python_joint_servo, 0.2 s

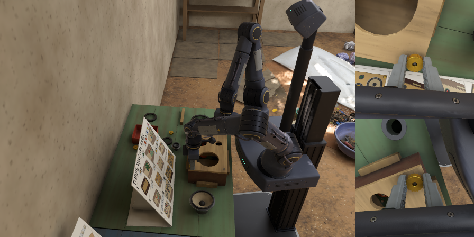R joints -42 15 -14 143 -25 35 171, 240 -121 109, 0 0 -100, -86 51 0, 24. L joints 5 39 29 104 -45 58 -135, 447 105 110, 0 0 -100, 9 100 0, 24. Torso joints 530. Base. Camera 655 1145 1209, -10 -78 -61, -99 13 1
right.servo_j([-0.732, 0.257, -0.238, 2.496, -0.443, 0.611, 2.991])
right.gripper.move(0.024)
left.servo_j([0.080, 0.689, 0.504, 1.807, -0.791, 1.010, -2.354])
left.gripper.move(0.024)
torso.move(0.530)
base.move(0.000, 0.000, 0.000)

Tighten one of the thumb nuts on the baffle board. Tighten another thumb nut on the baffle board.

right.servo_j([-0.734, 0.257, -0.237, 2.495, -0.445, 0.609, 2.988])
right.gripper.move(0.000)
left.servo_j([0.079, 0.689, 0.503, 1.806, -0.789, 1.011, -2.350])
left.gripper.move(0.000)
